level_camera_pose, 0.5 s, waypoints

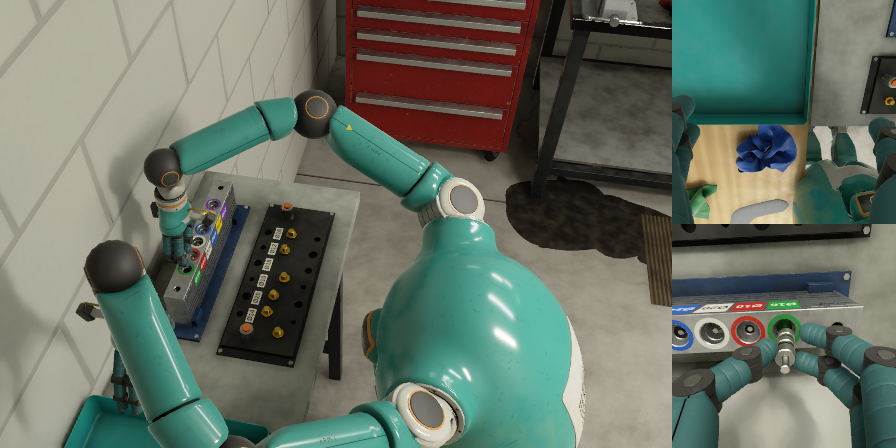R -318 1151 961, 0 100 -2, -19 -1 -98, 12, tips 0 -13 145, 12 19 146, -12 14 145. L -291 970 589, 0 100 0, 24 0 97, 126, tips 0 75 145, 12 -74 147, -12 -74 147. Base. Camera 1305, 0 74 67, 100 1 0
R420788490500600498481499402012t500500500i500500500m500500500 L427743397500600500524500597126t500500500i500500500m500500500 B500500500

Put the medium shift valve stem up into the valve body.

R420793490502600502481503402000t500504498m500494498
